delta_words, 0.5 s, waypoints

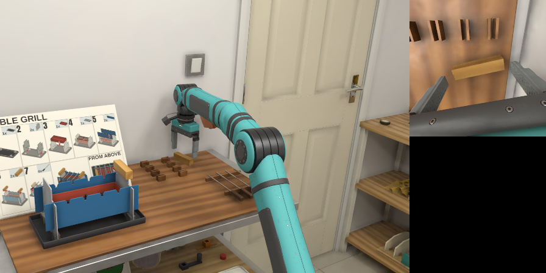R -42 683 1688, 0 100 0, -69 0 72, 108. Camera 742, 2 35 94, 100 -6 0

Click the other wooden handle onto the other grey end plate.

R left 3 down 34 ccw 1
